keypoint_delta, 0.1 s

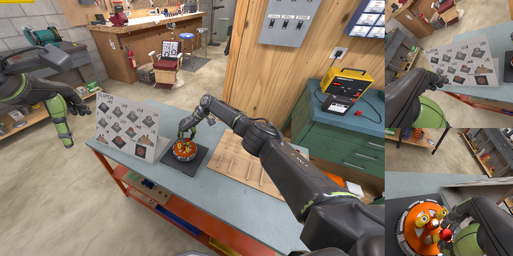R -24 545 513, 0 100 0, -98 0 -22, 18, tips 15 30 125, 24 62 126, 6 63 126, -10 40 66, -21 39 60. L -277 231 263, 1 100 0, 22 0 -97, 96, tips 15 12 123, 21 -106 124, 4 -106 125, -13 -107 122, -28 -104 102. Base. Camera 657, 0 67 74, 100 0 0

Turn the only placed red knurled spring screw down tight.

R501499500485500494515501507t500505499i499498499m500497499r500500500l500500500 L500500500501500500501500500 B500500500
